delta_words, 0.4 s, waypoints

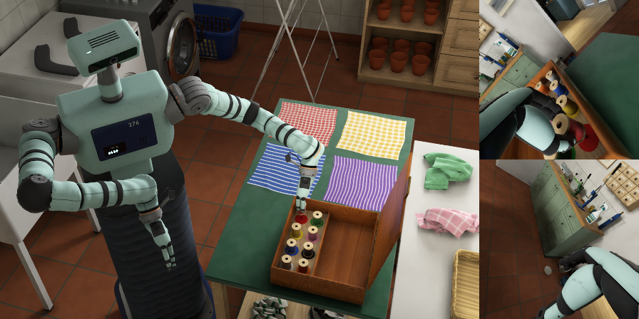R -275 1280 950, 0 100 0, 39 0 -92, 81, tips 13 -10 103, 18 89 104, 3 90 105. L 140 1440 1253, 0 100 0, 22 0 98, 25, tips 13 -19 104, 17 -57 105, 3 -56 106. Base. Camera 1550, -4 69 72, 100 5 0

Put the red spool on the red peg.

R right 0 tipaway 0 L right 0 tipaway 0 close 14t501490498i500506499m500504499
